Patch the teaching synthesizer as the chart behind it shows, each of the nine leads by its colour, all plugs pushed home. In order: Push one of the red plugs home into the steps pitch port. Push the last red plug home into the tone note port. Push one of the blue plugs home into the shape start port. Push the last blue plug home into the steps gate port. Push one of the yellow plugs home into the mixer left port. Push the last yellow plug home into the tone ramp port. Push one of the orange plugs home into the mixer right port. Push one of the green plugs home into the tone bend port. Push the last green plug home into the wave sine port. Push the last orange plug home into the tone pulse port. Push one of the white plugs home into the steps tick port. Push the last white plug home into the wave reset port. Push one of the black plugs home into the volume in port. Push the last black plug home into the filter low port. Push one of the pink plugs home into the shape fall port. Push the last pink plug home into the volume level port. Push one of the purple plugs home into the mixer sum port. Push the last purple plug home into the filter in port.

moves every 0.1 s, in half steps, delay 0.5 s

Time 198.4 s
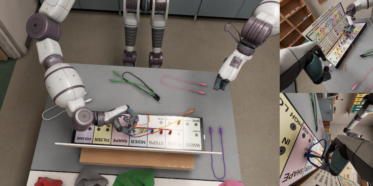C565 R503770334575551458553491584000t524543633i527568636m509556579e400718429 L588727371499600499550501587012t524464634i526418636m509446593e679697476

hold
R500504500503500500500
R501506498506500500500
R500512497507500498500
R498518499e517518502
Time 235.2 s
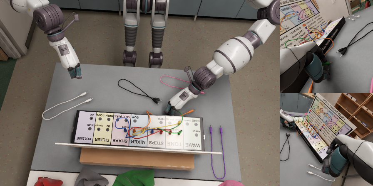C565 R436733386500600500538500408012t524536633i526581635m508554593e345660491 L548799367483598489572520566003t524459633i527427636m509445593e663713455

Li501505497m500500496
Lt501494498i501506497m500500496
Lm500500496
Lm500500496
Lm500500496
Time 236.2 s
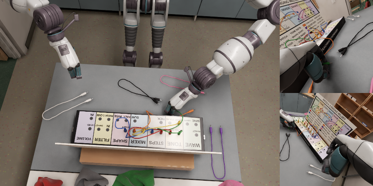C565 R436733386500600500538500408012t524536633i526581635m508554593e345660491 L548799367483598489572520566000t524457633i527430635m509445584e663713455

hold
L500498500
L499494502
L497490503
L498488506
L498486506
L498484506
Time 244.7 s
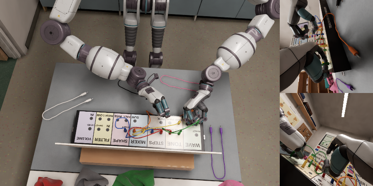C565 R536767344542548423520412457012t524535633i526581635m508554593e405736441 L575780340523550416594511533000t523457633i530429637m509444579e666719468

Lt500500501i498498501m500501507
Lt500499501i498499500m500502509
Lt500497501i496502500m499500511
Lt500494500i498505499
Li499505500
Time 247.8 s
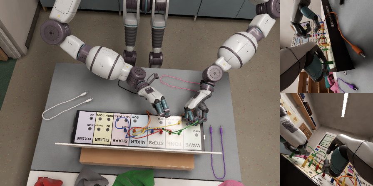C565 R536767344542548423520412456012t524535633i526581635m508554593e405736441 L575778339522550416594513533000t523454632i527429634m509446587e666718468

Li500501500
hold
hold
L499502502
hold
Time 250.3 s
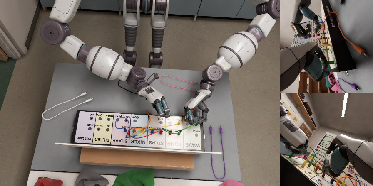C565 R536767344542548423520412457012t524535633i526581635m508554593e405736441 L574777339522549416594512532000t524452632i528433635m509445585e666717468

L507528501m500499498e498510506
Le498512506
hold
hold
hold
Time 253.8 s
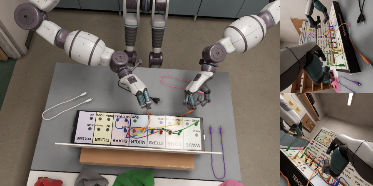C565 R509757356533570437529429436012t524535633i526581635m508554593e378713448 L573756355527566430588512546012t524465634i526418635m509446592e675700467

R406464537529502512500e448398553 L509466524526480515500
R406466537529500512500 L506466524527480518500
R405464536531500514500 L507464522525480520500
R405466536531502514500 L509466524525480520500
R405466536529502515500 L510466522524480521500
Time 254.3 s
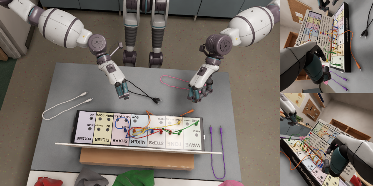C565 R483749367523587456535451420012t524535633i526581635m508554593e360686460 L575748363527585455578508562012t524465634i526418635m509446592e677691466

R405466536529502515500 L510468525524480521500
R409466534528502514500 L511468523521480521500
R421472529525502511500e486472552 L510470522520480520500
R435478525520500510500e492476536 L508474518518484519500
R454484516516500509500e496486520 L506484511512488513500
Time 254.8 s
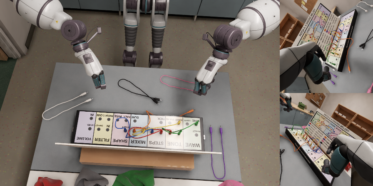C565 R460742377513597477538474411012t524535633i526581635m508554593e351669473 L577741370518596478566505575012t524465634i526418635m509446592e678686467

R471492506510500506500 L505492507508492509500
R484496500
hold
hold
hold
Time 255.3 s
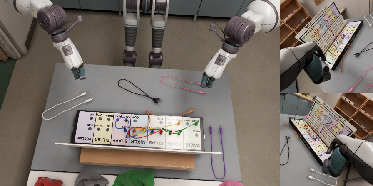C565 R438734386502600498539498408012t524535633i526581635m508554593e345659491 L578733377501600498551501586012t524465634i526418635m509446592e682680472

hold
hold
hold
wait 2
L498506499498504499500t500496500i500503500
L498516496497508497500t500495500i500507500
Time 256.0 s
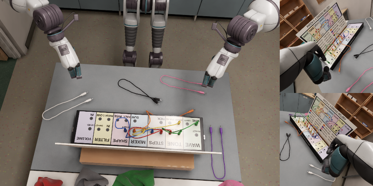C565 R436734386500600500539500408012t524535633i526581635m508554593e345659491 L579732377500600499550501587012t524465634i526418635m509446592e682679472

R500502500 L496530489497514495500t500495500
L495542485495520490500t500494500i501505500
L493556481492526488500t500497500i500502500
L493564478489532488500t500499498i501505498m500500499
L494568476488534489500t500502500i500501500m500500501e488522484
L493568478486534488500t500499500i500502500e488522484
L493568478485532490500t500497499i500502499m499500500e488526487
L494572479487532491500t501489495i502510495m500500497e488528487
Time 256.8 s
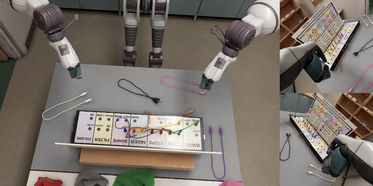C565 R436734387500600500539500408012t524535633i526581635m508554593e345659491 L578738375504600496558501581003t524459634i527425635m509446592e681682470

L496570478485534490500t500498501i500500501m500499500e488524487
L494568479484534491500t500497500i500502500m500500499
L494568479484534494500t499503503i499496503m500500502
L496570480484532494500
L496560480486528495500t500502501
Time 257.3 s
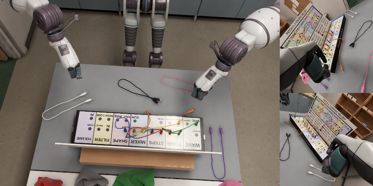C565 R436734386500600500539500408012t524535633i526581635m508554593e345659491 L576758368512598482581501558000t524456632i527430634m508446593e677690465

L498550485487524497500
L499534489491518498500i500499500
L498522493496510499500
L498508496497504500500
hold
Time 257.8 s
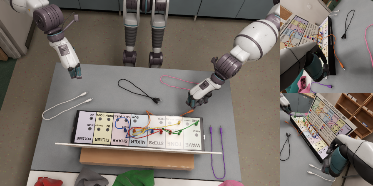C565 R436734386500600500539500408012t524535633i526581635m508554593e345659491 L575776361511593464595501531000t524454633i527430635m509446593e673697462

hold
hold
hold
L500514500
L502530501
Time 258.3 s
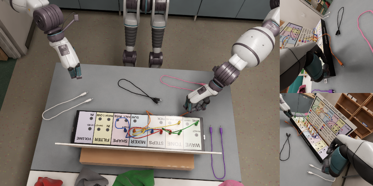C565 R436734386500600500539500408012t524535633i526581635m508554593e345659491 L574782358507590458598501519000t524454633i527429636m509446593e672699461

L502552501500502500500
L500564500500502500500
L500560500
L500544503
L499528504
L495522509
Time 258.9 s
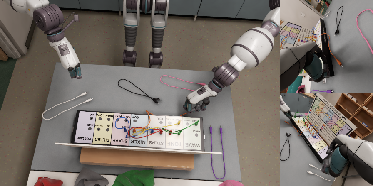C565 R436734386500600500539500408012t524535633i526581635m508554593e345659491 L575785358507590458598501520000t524454633i527429636m509446593e672700461

L491514519
L486506531
L483504538
L481504539
L481502539
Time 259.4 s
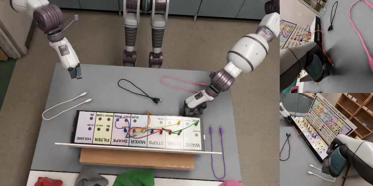C565 R436734386500600500539500408012t524535633i526581635m508554593e345659491 L574799359507591458598501519000t524454633i527429636m509446593e669706460

L481502537
L482500532
L489494525
L495478512i500498502
L503458497i500499501
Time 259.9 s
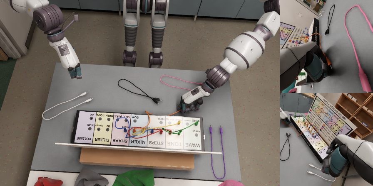C565 R436734386500600500539500408012t524535633i526581635m508554593e345659491 L571800366507590458598501519000t524454633i527430635m509446593e670707463

L502440491
L501432493i500501499e514462493
L501442496
L503460497
L500482500
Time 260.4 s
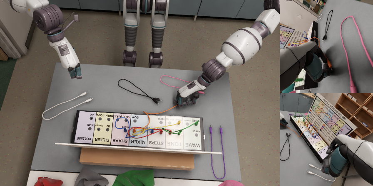C565 R436734386500600500539500408012t524535633i526581635m508554593e345659491 L567798373507590458598501519000t524454633i527429636m509446593e671707466

hold
hold
hold
hold
hold
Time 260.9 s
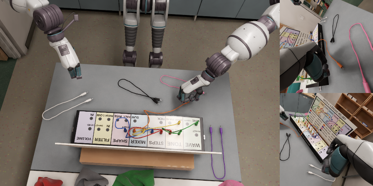C565 R436734386500600500539500408012t524535633i526581635m508554593e345659491 L568783372507590458598501519000t524454633i527429635m509446593e674700466

L501498498
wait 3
R511504499501500498500 L503498497497500503500
R527510497503500497500 L508494494496500507500
R549522493502498494500 L514490493492498515500
R572532488504496490500 L520488496488494519500
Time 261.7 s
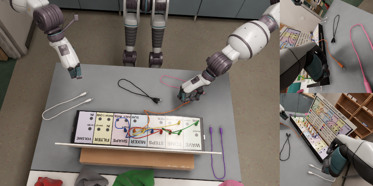C565 R436734386500600500539500408012t524535633i526581635m508554593e345659491 L568782372507591458598501519000t524454633i527429635m509446593e674699466

R590538489506494487500 L526486507485488524500
R596540488506494487500 L528482514483482525500
R577532491504498490500e523508432 L521486518486484519500e516498557
R553524494502500491500 L511492518488490514500e510506546
R539516495501500493500 L509492514491490511500e507514543
R538520496501498493500 L508494515492490509500
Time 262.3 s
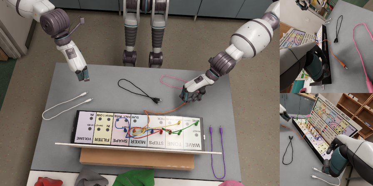C565 R446738385505600502540500408012t524535633i526581635m508554593e347660482 L570780370500588453597511521000t524454633i527429635m509446593e676697470

R539518495501498493500 L508494512491490511500
R543516493502498494500 L508492509491490511500
R545520494504500493500 L511496512492490509500e494536556
R548522494504500493500 L509494511491490511500e490540557
R548520494501500493500 L509492511489490509500e486548565
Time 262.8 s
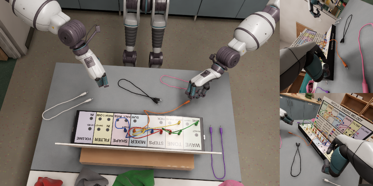C565 R466746383514599507542500409012t524535633i526581635m508554593e354663464 L575776374492582443590530531000t524454633i527429635m509446593e681698486

R562530493502498491500 L511496512491486511500
R581536489505498488500e541534435 L515490508487480512500
R598542485506498487500e553540427 L516490503485478514500
R604546485506500484500e558550431 L515492498485476514500
R604544485506500484500 L512490486485476511500
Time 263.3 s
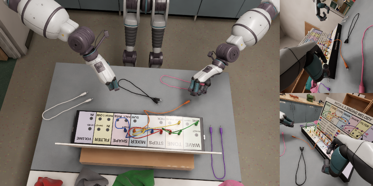C565 R478751382520597510544500410012t524535633i526581635m508554593e359667454 L577774377490576436584541536000t524454633i527429635m509446593e679708501

R601548488506498484500 L507496480486476509500
R603544486505498486500e565562448 L502494470488476508500
R601546485505500486500e568562450 L500494463489476506500
R603546486506500484500e570564457 L501494450490476505500
R603548486506500484500e571568464 L499496438490474505500
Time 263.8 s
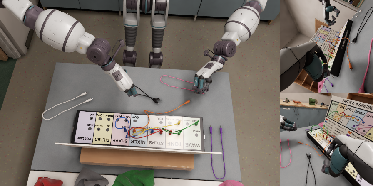C565 R500760379529594515545500411012t524535633i526581635m508554593e370675440 L581770377493568427572554543000t524454633i527429635m509446593e668726519

R602544484503500484500e574566467 L494494431490472505500
R601548485505500486500 L493498432493474505500
R596544488505500486500 L494498447496480502500
R588536487505502486500 L496494465496486502500
R569532491504502490500 L499498483
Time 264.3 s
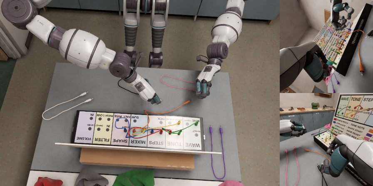C565 R528772377541588522546501411012t524535633i526581635m508554593e388691425 L583769368505561421558563552000t524454633i527429635m509446593e645751528

R544522496501502493500 L498498493
R522508496 L498498499498500499500
hold
hold
hold
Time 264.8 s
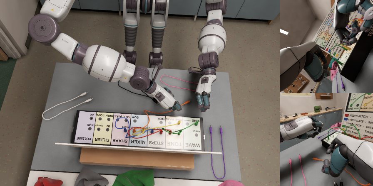C565 R556784373553580528547500412012t524535633i526581635m508554593e412708416 L583768353519557420544568559000t524454633i527429635m509446593e618769520

R502504501 L500500500
R507512504500498500500e508500497
R516522509e517510496
R532538515e529532504
R542552521501498498500
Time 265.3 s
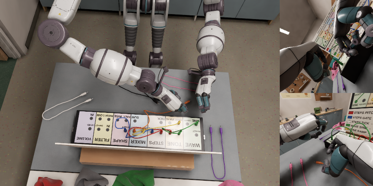C565 R561786373555579527546499411012t524535633i526581635m508554593e414711417 L583767352520556420544568558000t524454633i527429635m509446593e617769520

R542548521
R534542516
R522534511
R512526508
R503520503
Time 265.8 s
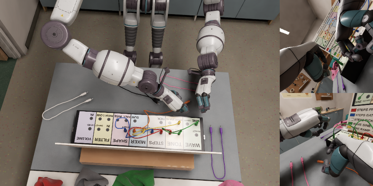C565 R566792375554579529547499412012t524535633i526581635m508554593e420716417 L583767352520556420544568559000t524454633i527429635m509446593e617769520

R502520501
hold
Rt498499502
Rt497499502i499500501
hold
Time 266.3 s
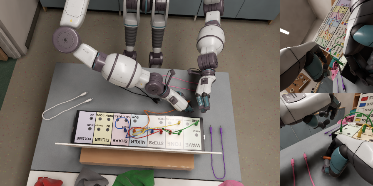C565 R572801379555578529548499412012t525536632i526581635m508554593e425723419 L583767352520556420544568558000t524454633i527429635m509446593e617769520

hold
Rt498502502i500498501
R502512501t498504501i500496500
Ri500495500
R502512501i500495501
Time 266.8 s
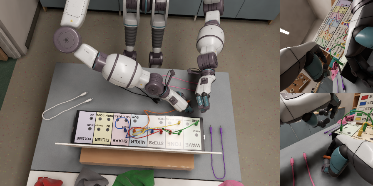C565 R572802379555578529548499412012t526536632i526581635m508554593e426723419 L583767352520556420544568558000t524454633i527429635m509446593e617769520

hold
Ri501496501
Rt498502500i501495500
Rt498503501i500495500
Rt498503501i500495500
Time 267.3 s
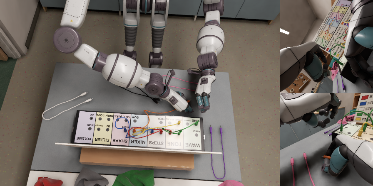C565 R572802379555578529548499412007t526539632i526577635m508554593e426724419 L583767352520556420544568558000t524454633i527429635m509446593e617769520

Rt498503501i500495500
Rt498500500i500499499
R500510500t498504499i501496498m501500498
R500506500t498506498i501494497m501499496
R500502500
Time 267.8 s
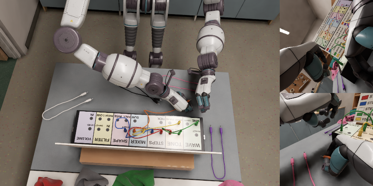C565 R572802379555578529548499412002t526540632i527571635m508554593e426724419 L583767352520556420544568558000t524454633i527429635m509446593e617769520

R500496500t498506498m500500496
R498490499m500500496
R500484497m500500496
R501478498t500503499i501497499m500500496
R500466500m500500496e492478491
